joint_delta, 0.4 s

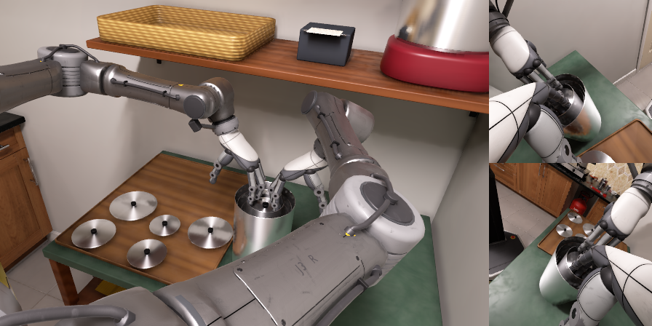R joints 77 15 -58 55 96 -87 -63, 688 36 221, 0 -21 -98, -45 87 -19, 93, tips 10 -4 134, 25 105 136, 6 106 136, -11 106 132. L joints 62 60 -65 110 86 -61 -2, 609 188 222, -17 14 -98, -44 88 20, 93, tips 10 4 134, 25 -106 135, 6 -106 135, -11 -105 131. Torso joints 891. Base. Camera 153 -344 733, 58 62 -52, 75 -66 5

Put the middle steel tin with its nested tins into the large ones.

R466472488446465532455485t500500500i500476502m500500500r497486500 L454477478474452533482485t500500500i501528501m500500500r499508501 B500500500
